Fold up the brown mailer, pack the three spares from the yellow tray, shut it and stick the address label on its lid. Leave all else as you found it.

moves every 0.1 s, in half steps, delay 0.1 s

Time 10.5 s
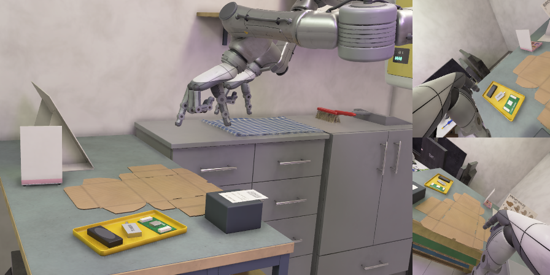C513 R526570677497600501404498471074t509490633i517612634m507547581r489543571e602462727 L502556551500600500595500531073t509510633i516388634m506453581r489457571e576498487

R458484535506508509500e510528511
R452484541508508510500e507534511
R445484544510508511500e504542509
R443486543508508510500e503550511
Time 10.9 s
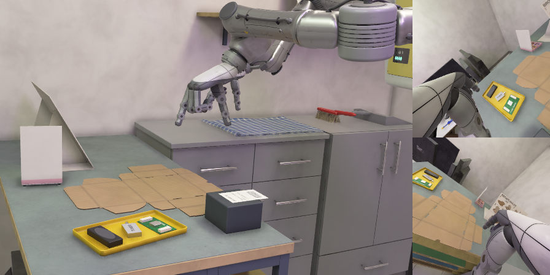C513 R516567684492600506403494475074t509490633i517612634m507547581r489543571e603467729 L502556551500600500595500531073t509510633i516388634m506453581r489457571e576498487

R443492540507508507500e498560508
R443496531507506504500e491564506
R445504520504504500500e483570501
R445506506504500498500e473576495
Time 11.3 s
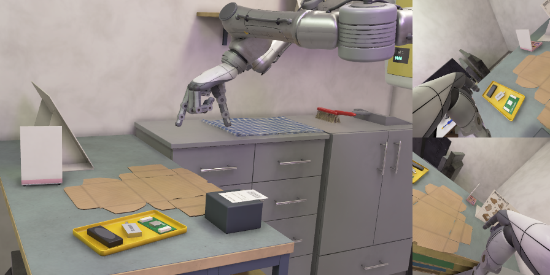C513 R503567692490599511402492480074t509490633i517612634m507547581r489543571e603477730 L502556551500600500595500531073t509510633i516388634m506453581r489457571e576498487

R446516488501494494500e459580487
R447518468499488490500e450576479
R449516445498482487500e439572470
R452514421496476488500e428566461
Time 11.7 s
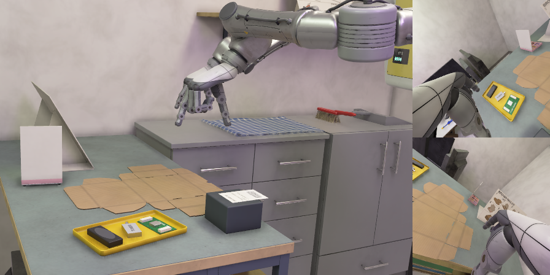C513 R490571687496599510404499472074t509490633i517612634m507547581r489543571e593494726 L501556551500600500595500531073t509510633i516388634m506453581r489457571e576498486

R453510401494470487500e423558453
R456500384491462488500e417550444
R462488367488456488500e414538438
R468476356489452491500e412526432
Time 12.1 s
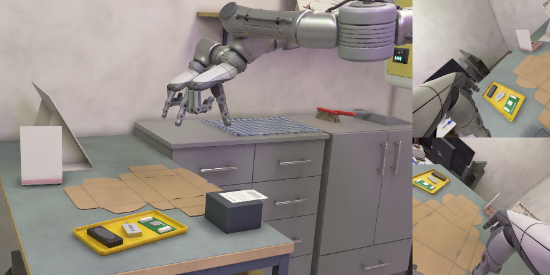C513 R481573667504600505413505452074t509490633i517612634m507547581r489543571e581503719 L501556551500600500595500531073t509510633i516388634m506453581r489457571e576498486

R474464351489450495500e413514428
R481454350488448497500e417502426
R489446353487448499500e420494423
R497442360487450502500e426492422
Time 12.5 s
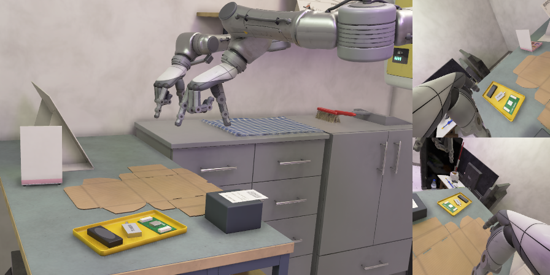C513 R476566636507600499436504423074t509490633i517612634m507547581r489543571e564505705 L501556551500600500595500531073t509510633i516388634m506453581r489457571e576498486

R504438371489452503500e436482428
R508440383489456503500e444482431
R511442397490460505500e451480438
R514446412490466505500e461480445
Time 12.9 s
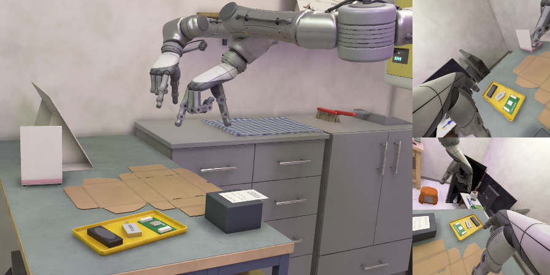C513 R476554609507600493466496406074t509490633i517612634m507547581r489543571e550501692 L502556551500600500595500531073t509510633i516388634m506453581r489457571e576498487

R514454431492472505500e468484452
R513464447493478503500e476486462
R510474464496486502500e481488470
R507484481497492501500
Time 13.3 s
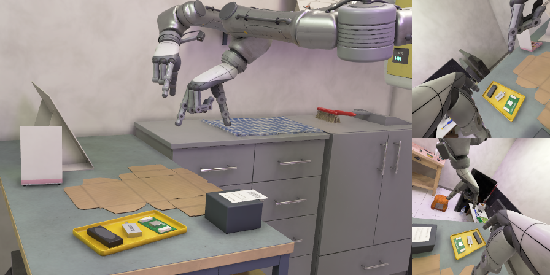C513 R478545595505599489485490402074t509490633i517612634m507547581r489543571e544496682 L502556551500600500595500531073t509510633i516388634m506453581r489457571e576498487

hold
hold
hold
hold
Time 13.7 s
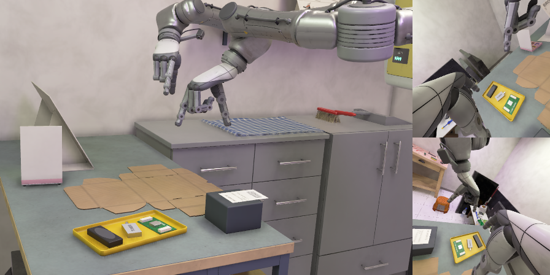C513 R478545594505599489487490401074t509490633i517612634m507547581r489543571e543496682 L502556552500600500595500531073t509510633i516388634m506453581r489457571e576498487

hold
R507496497
hold
R507496497
hold
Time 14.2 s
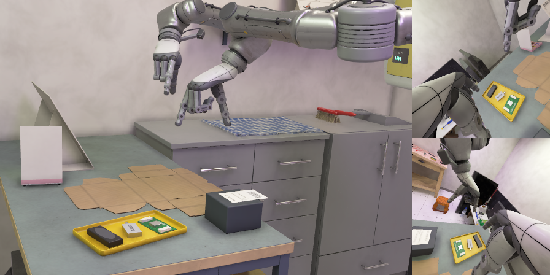C513 R479544594505599489487490401074t509490633i517612634m507547581r489543571e543496682 L502556551500600500595500531073t509510633i516388634m506453581r489457571e576498487

hold
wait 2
B500496500
B500490501
B499482502
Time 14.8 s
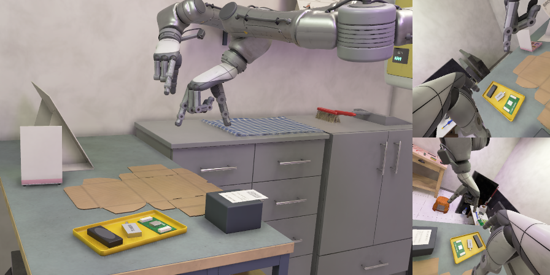C513 R479544594505599489487490401074t509490633i517612634m507547581r489543571e543496682 L501556552500600500595500531073t509510633i516388634m506453581r489457571e576498487

B499475502
B499467503
B499461503
B499455504
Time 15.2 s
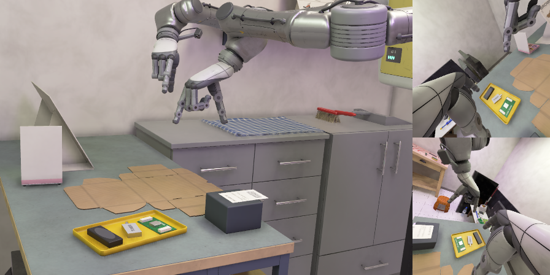C513 R475544604505599489488490401074t509490633i517612634m507547581r489543571e539496695 L499556562500600500595500532073t509510633i516388634m506453581r489457571e573498500

B498450504
B498444505
B498441505
B499438505
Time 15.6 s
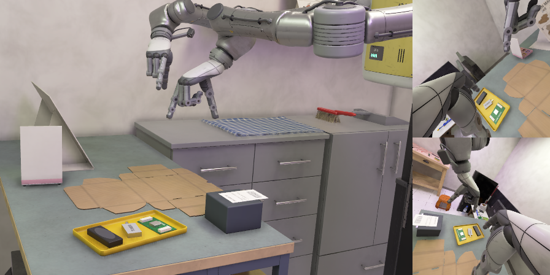C513 R470544620506599489489490401074t509490633i517612634m507547581r489543571e533496709 L494557578500600500595500533073t509510633i516388634m506453581r489457571e569498515

R502498501 B498435505
B498434505
B498434505
B499435505
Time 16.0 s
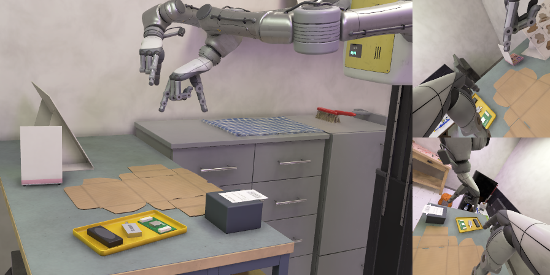C513 R462544643506599489490490401074t509490633i517612634m507547581r489543571e524496733 L486557601500600500594500534073t509510633i516388634m506453581r489457571e563498539

B498436506
B498438505
B498442505
B499446504
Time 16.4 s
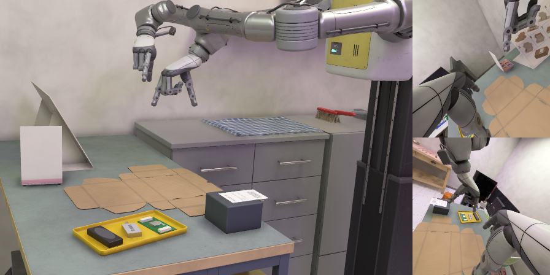C513 R453544665506599489492489401074t509490633i517612634m507547581r489543571e514496756 L478557624500600500593500536073t509510633i516388634m506453581r489457571e556498563

B499451504
B499456504
B498462504
B499469503
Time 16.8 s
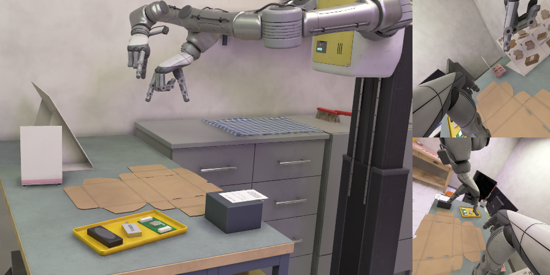C513 R446544683506599489493489401074t509490633i517612634m507547581r489543571e506496774 L472556642500600500593500537073t509510633i516388634m506453581r489457571e550498581

B499477502
B500484501
B500492500
hold
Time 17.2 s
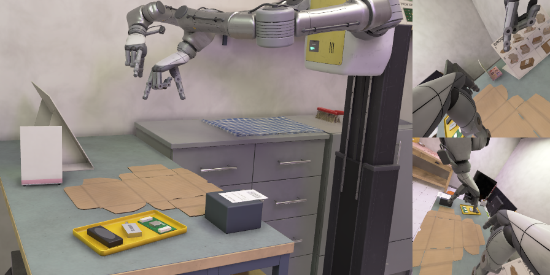C513 R443544692506599489494489401074t509490633i517612634m507547581r489543571e502496783 L469556651500600500593500537073t509510633i516388634m506453581r489457571e548498590

hold
hold
hold
hold
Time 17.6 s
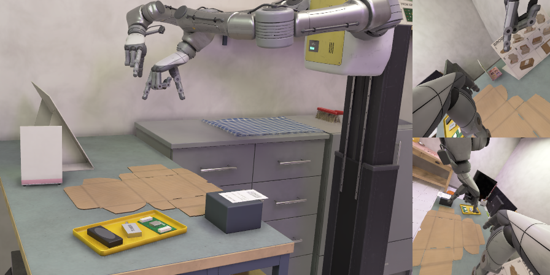C513 R443544691506599489494490401074t509490633i517612634m507547581r489543571e501496784 L469556650500600500593500537073t509510633i516388634m506453581r489457571e547498591

hold
hold
hold
hold
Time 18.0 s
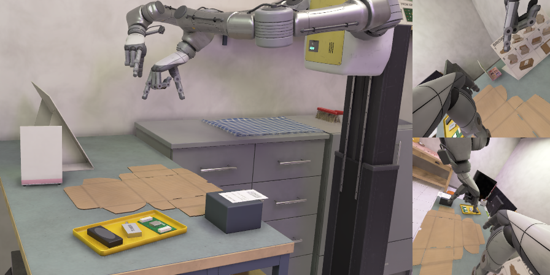C513 R443544692506599489493489401074t509490633i517612634m507547581r489543571e502496784 L468556651500600500593500537073t509510633i516388634m506453581r489457571e547498591

hold
L503498502503500499500
L507500507509498501500
L512504512519494500500e504506493
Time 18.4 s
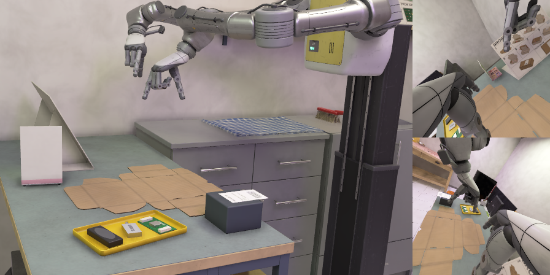C513 R443544692506599489494490401074t509490633i517612634m507547581r489543571e502496784 L469556651500600501593499537073t509510633i516388634m506453581r489457571e547498591

L517504518532490498500e509506485
L522502525543486496500e515514479
L529500534554482496500e521522473
L535494542564476492500e526526469
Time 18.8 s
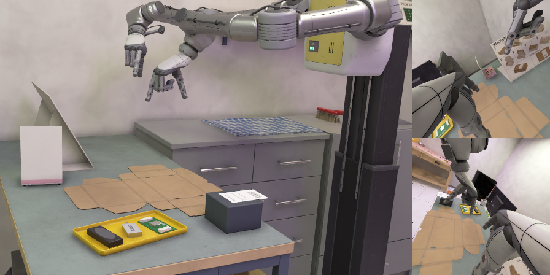C513 R443544692506599489493489401074t509490633i517612634m507547581r489543571e502496784 L471557656501598521590490542073t509510633i516388634m506453581r489457571e549499588

L539482552574470487500e530530467
L542468558584466481500e533532466
L545454560594460473500e535534465
L544438558599456464500e539540467
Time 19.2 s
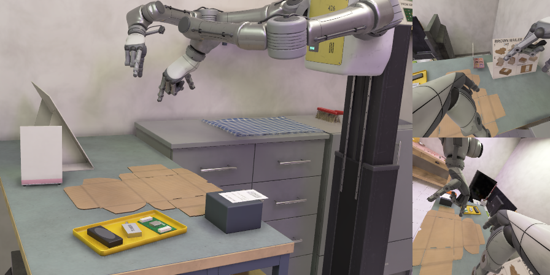C513 R443544692506599489493489401074t509490633i517612634m507547581r489543571e502496784 L478554668500576566578459547073t509510633i516388634m506453581r489457571e555504580

L540422550604454456500e541548471
L533408534611450446500e547556473
L523400512614446436500e553556471
L510396483620442426500e557556472
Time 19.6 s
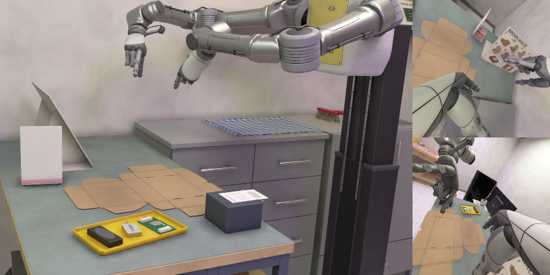C513 R443544692506599489493489401074t509490633i517612634m507547581r489543571e502496784 L485536680484516598545413521073t509510633i516388634m506453581r489457571e564512573

L494402452623442418500e561558474
L482416426623444411500e563560478
L475432410624448405500e559558484
L472448408622454404500e550554491
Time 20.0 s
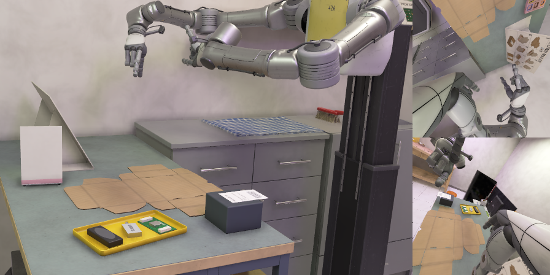C513 R443544692506599489493489401074t509490633i517612634m507547581r489543571e502496784 L481512669431462562490421440073t509510633i516388634m506453581r489457571e578522565

L471464421617462408500e537548501
L473478437612470409500
L475494452607474409500
L482516461603478408500
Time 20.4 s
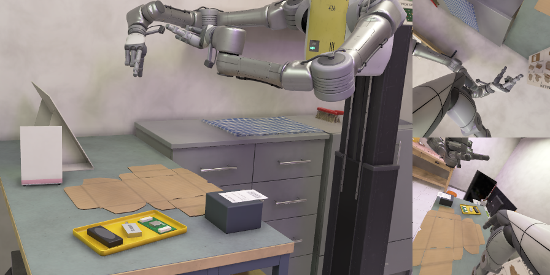C513 R443544692506599489493490401074t509490633i517612634m507547581r489543571e502496784 L474507653403485520481491402073t509510633i516388634m506453581r489457571e583526564

L485534460592478411500e509524508
L484548446576476418500e512512500
L485556425556472424500e513494487
L488558401536468430500e515476476
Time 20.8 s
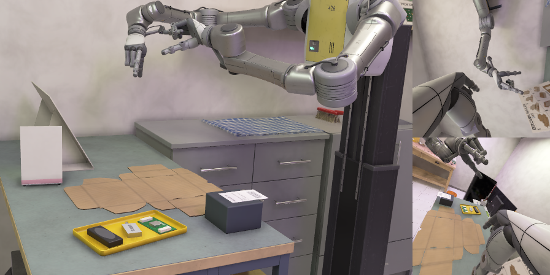C513 R443544692506599489493489401074t509490633i517612634m507547581r489543571e501496784 L469518641411545512519559422073t509510633i516388634m506453581r489457571e586528563

L497560390520468437500e516466470
L508556390512470442500e517458468
L522554399508474444500e517456468
L534546413509480447500e518458471
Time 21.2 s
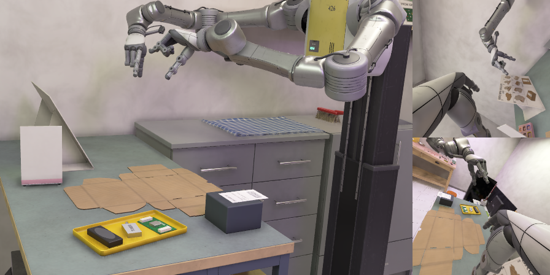C513 R443544692506599489493490401074t509490633i517612634m507547581r489543571e502496784 L469532619438578505560552439073t509510633i516388634m506453581r489457571e591521557

L543540430507486450500e516460474
L548532445507488455500e513464480
L550524456506492459500e510466483
L550518465506494464500e509468485
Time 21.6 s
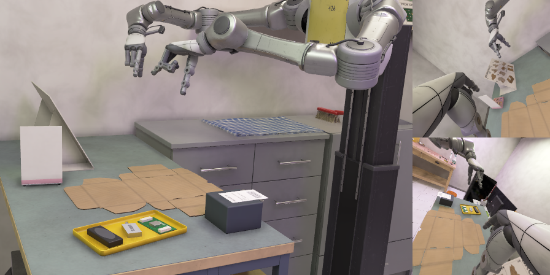C513 R443544692506599489493490401074t509490633i517612634m507547581r489543571e502496784 L478540606463593505578534448073t509510633i516388634m506453581r489457571e594516553

L547512473505496468500e506470487
L542508481505498473500e504478490
L537504485505500477500e501482494
L529502492503500483500
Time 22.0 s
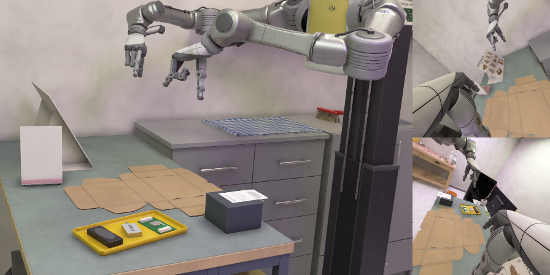C513 R443544692506599489493490401074t509490633i517612634m507547581r489543571e502496784 L488544600485599508586517451073t509510633i516388634m506453581r489457571e597510549

L520498494502500489500
L511498497501500494500
hold
hold
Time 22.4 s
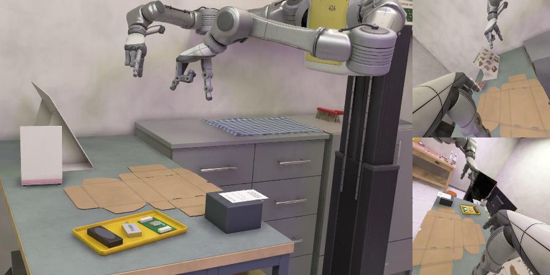C513 R443544692506599489493490401074t509490633i517612634m507547581r489543571e502496784 L492544599494599510587510452073t509510633i516388634m506453581r489457571e598508548

hold
hold
L504498500
L506498501
hold
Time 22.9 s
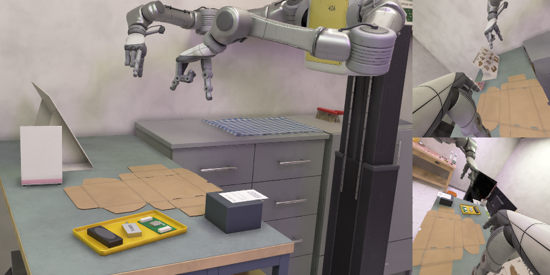C513 R443544692506599489493490401074t509490633i517612634m507547581r489543571e502496784 L492544599494599510587510452073t509510633i516388634m506453581r489457571e598508548

hold
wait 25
R506506478t500503501i499497501 L490512496t500497500i500505501
R512514453t501506501i499490502 L477526491t501494501i500508501
R512518442t501509501i499487502 L474532489t501491501i500510501
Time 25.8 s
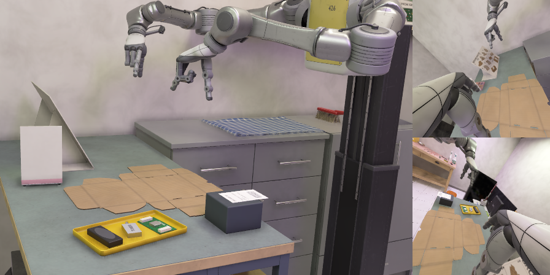C513 R444545689506599489494489401072t509491633i516611634m507547581r489543571e501497781 L491546599494599510587510452070t509508633i516391635m506453581r489457571e597509549

R509518442t502510500i500487501 L480530487t502490500i500510500
R508518449t501509500i500490498 L485528491t502489500i500510499
R509518454t501509499i500491495 L488528493t502490498i500511496
R505520461t502509496i500491492 L489526495t502490495i500511492
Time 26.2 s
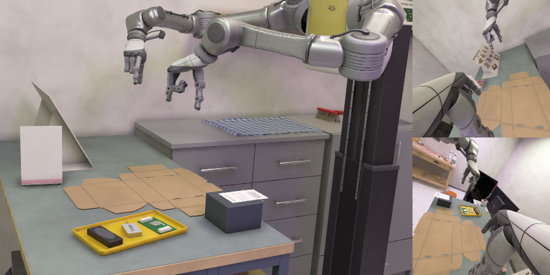C513 R444549678507599489494490401053t511502634i516596636m507547581r489543571e499500775 L487552596495599511587510452053t511497634i516403635m506453581r489457571e595511551

R502524466t502510492i500491490 L487526494t503490492i500510490
R497528470t502510490i500496495 L486526492t503490490i500504495
R494528475t502508493i500496496 L486528492t501497495i500504496
R493530481t501503496i500497498 L488526493t501498497i500503498
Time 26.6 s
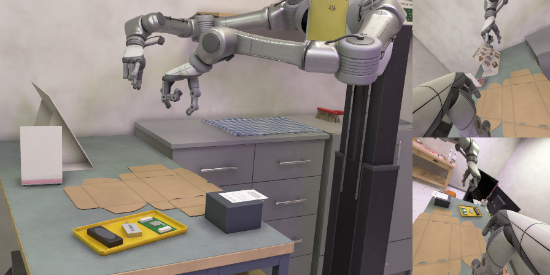C513 R444554671506599489494490401035t513515627i516584625m507547581r489543571e497503768 L484558595495599511587510451033t514484626i517416625m506453581r489457571e593514553

R492530486t500502498 L491526495t500499499
R490532489e496512465 L491526495
R486532492t500502499 L491526495t500499501i500501500
R486532492t499500502i500497499m500500499 L490526494t500497502i501505499m500500499r500500499
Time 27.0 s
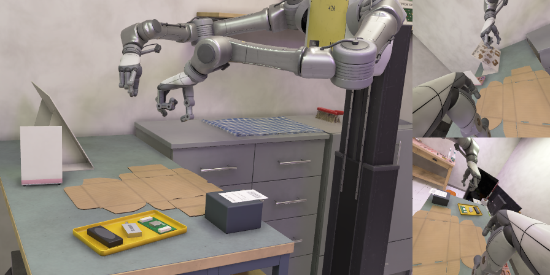C513 R441562667506599489494490401029t514519622i516581623m507547581r489543571e497507761 L480565593494599511587510452029t514481623i517419624m506453581r489457571e590517555

R486534492t500505501i501493498m500500497r500500498 L490526494t500500499i500500499r500499500
R486534492t500499500i500499500m500500499r501500500 L489526495t500500499i500501500
R487532494t500504498i500498500r500500499 L489526495t500500498i499497501r500500501
R488532493t500499499i499504502m500500502r500500501 L491524495m500500501
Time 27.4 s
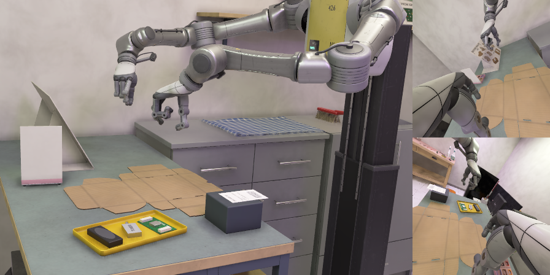C513 R438570665507599489494490401025t515521623i517578622m507547579r490543570e497511755 L478571591495599511587510452028t514481623i517420623m507453580r489456571e588520558

R488530493 L491522495
R493518496 L495514497
Ri500501500
hold
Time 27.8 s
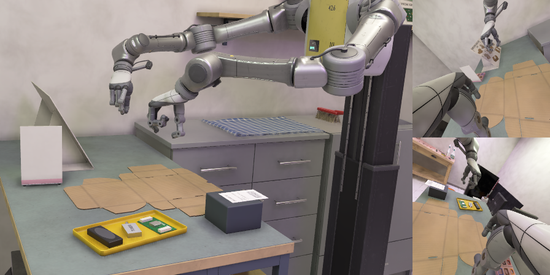C513 R435575664506599489494490401027t515521622i516580624m507547580r489543571e497513751 L476575590495599511587510452028t515480622i516419624m506453581r489457572e587521559

hold
hold
hold
R501498503
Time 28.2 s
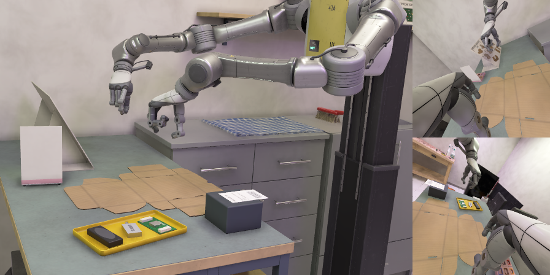C513 R435575664506599489494490401027t515520622i517581624m507547580r489543571e497513751 L476575590494599510587510452028t515480622i516419624m506453581r489457572e587521559

hold
hold
hold
R503500502 L503500502
R503508502e498508487 L503508502e493510503
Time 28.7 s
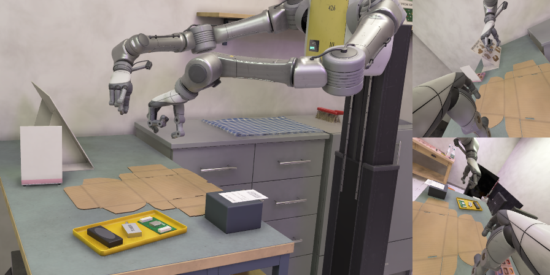C513 R435575664506599489493490401027t515520622i517581624m507547580r489543571e497513751 L476575590494599510587510452028t515480622i516419624m506453581r489457572e587521559

R503520502e498520487 L502520501e492522502
R503532502e498536487 L502532501e492536505
R502542501e499544486 L502542501e492542505
R503552502e500550484 L503552502e493550507
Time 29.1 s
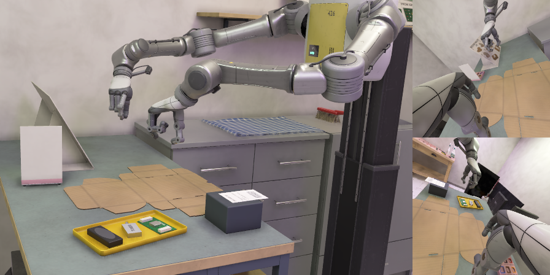C513 R435581664506599489494490401027t515520622i517581624m507547580r489543571e497516751 L476580590494599510587510452028t515480622i516419624m506453581r489457572e587525559

R503548502e500550484 L502550501e493550507
R504542500e499546486 L503544502e494546506
R504538500e499544486 L503540502e492544505
R503540502e499544486 L503540502e492542505
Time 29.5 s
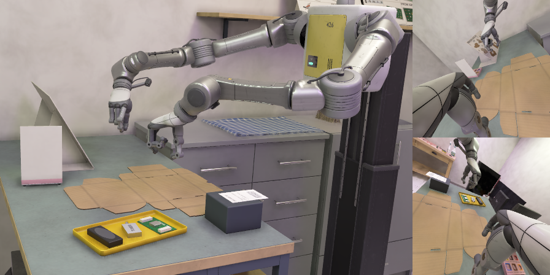C513 R435592664506599489494490401027t515520622i517581624m507547580r489543571e497529750 L476592590494599510587510452028t515480622i516419624m506453581r489457572e587537559

R503538502e499542486 L502538501e492542505
R502540501e499542486 L502538501e492542505
R502540501e499544486 L502542501e492544505
R503542502e499546486 L502542501e492544505
